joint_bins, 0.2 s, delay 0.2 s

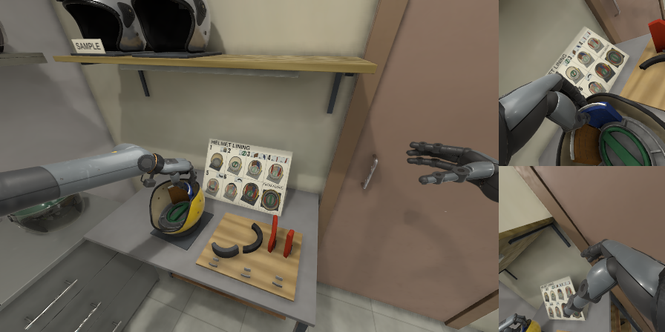R joints -8 39 48 131 89 -64 58, 477 -394 383, 46 86 -23, 89 -45 10, 96, tips 17 -13 122, 29 106 124, 6 107 125, -18 107 121. L joints 76 76 -80 99 106 -31 -19, 669 209 176, 19 -9 -98, -63 75 -19, 6, tips 17 -32 123, 24 -56 124, 6 -54 124, -14 -43 56. Torso joints 577. Base. Camera 139 -2 607, 83 -2 -55, -2 -100 0

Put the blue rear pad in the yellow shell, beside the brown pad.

128 128 128 128 128 128 128 255 128 128 128 128 128 128 128 128 128 128 128 128 127 127 126 128 123 131 132 0 128 128 128 128 128 128 128 128 128 128 128 128 128 128 128 128
